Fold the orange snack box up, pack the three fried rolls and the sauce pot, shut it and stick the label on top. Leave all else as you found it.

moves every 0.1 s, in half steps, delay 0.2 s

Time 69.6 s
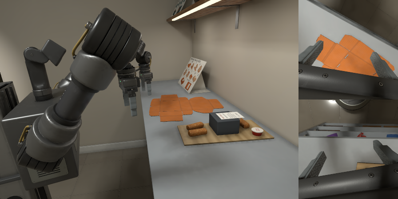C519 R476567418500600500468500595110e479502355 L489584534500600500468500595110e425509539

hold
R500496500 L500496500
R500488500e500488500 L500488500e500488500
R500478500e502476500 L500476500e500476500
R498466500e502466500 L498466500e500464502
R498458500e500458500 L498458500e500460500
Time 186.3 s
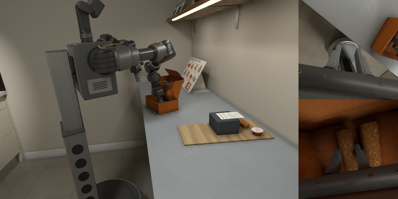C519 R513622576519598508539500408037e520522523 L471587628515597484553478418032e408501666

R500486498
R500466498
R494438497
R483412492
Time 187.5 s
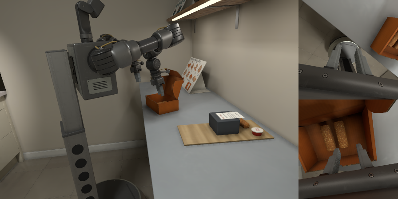C519 R515596551519598509539500408037e532501501 L471587628515597484553478418032e408501666

R547498400500518498500e526480412
R562500405500532496500e515470421
R574498414501544494500e513478425
R579498417501550494500e513492423
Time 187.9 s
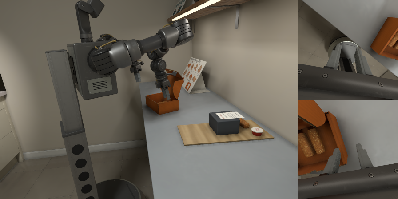C519 R524596530522597506527500404037e538497483 L471587628515597484553478418032e408501666

R583498417501552494500
R583500419501552494500
R581500419501554494500
R581500419501554494500
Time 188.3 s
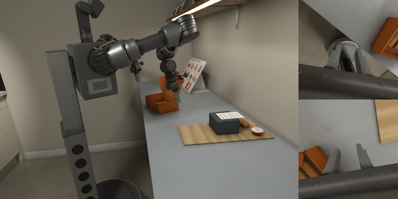C519 R541596513526596498490501400037e540497466 L471587628515597484553478418032e408501666

R581498419501554492500e501504440
R579498419501552492500e498502448
R579498419501552492500e498506454
R579500419501552494500e498510456
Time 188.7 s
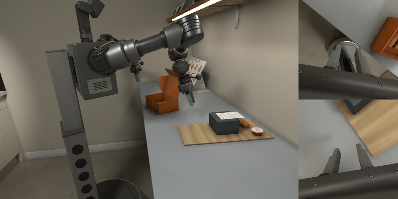C519 R558596496528595488454503411037e541498453 L471587628515597484553478418032e408501666

R579500417501552494500e497512462
R579498419501552492500e498512472
R579498419501554492500
R577498420501554492500
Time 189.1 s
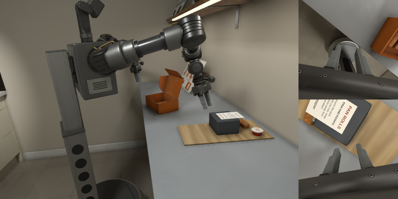C519 R574596479526594478424506435037e540500444 L471587628515597484553478418032e408501666

R577500418501554494500
R579500419501552494500
R579498421501552492500
R577498420501552492500
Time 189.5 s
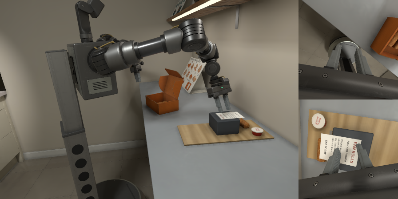C519 R591595462519594470406509468037e541505443 L471587628515597484553478418032e408501666

R568498430501546492500
R555500445499538494500
R546500458498530496500
R541500461500526496500
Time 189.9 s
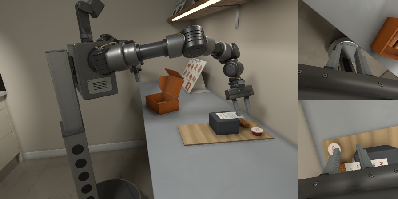C519 R605595447513593465401514501037e543511449 L471587628515598484553478418032e408501666

R528498474500518496500
R513498489
hold
hold
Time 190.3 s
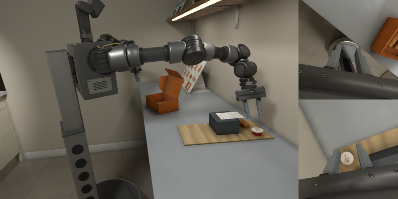C519 R610595442509593464402516515037e544519460 L471587628515598484553478418032e408501666

R500500500
B500500502
B500500514
B500500532
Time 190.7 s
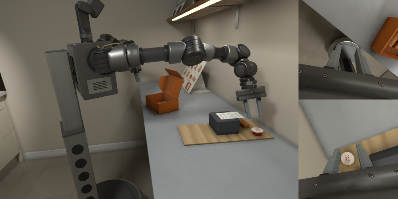C519 R611595442510593464402516514037e544519460 L471587628515597484553478418032e408501666

R499498506 L496500504 B500500549
R499494510 B500500556
B500500554
B500500541
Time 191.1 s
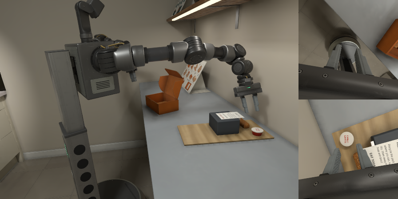C519 R618595469514593466401516502037e549520479 L456587636517598486563478425032e388501665

R501504492 B500500523
L505498492
R503504490 L506498495
hold
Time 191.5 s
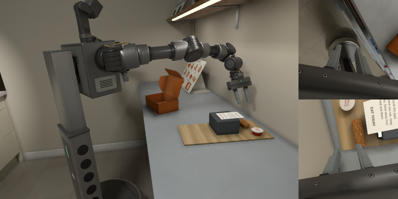C519 R620595486517593466401516494037e551520491 L445587640518597487569478431032e376501663

hold
hold
hold
hold
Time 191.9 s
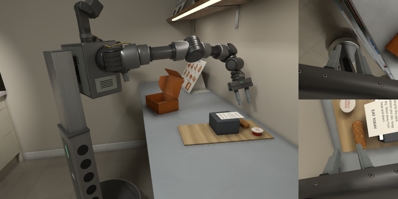C519 R620595485517593467401516494037e551520490 L446587640518597487568478430032e376501663

hold
hold
hold
R494526499500500500509
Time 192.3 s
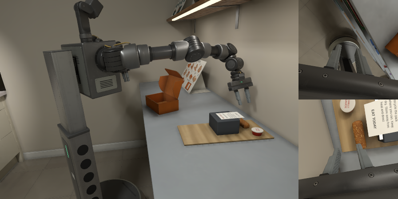C519 R620595485517593467401516494037e551520490 L446587639518598487568478430032e376501663

R488554499
R486572497
R488570495
R485568491
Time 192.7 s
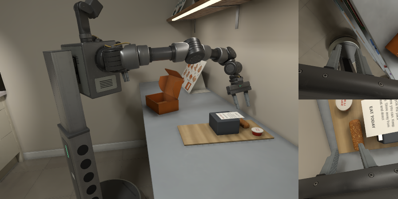C519 R618604485517593467401516494046e552523487 L446587640518597487568478430032e376501663

R483564488
R485552487
R489538487
R497520492
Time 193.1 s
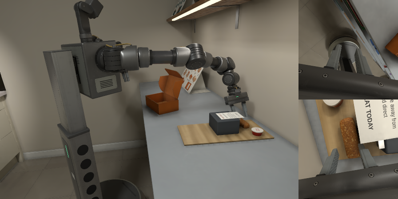C519 R615617483517593466401516494046e552529483 L446587640518597487568478430032e376501663

hold
hold
hold
hold
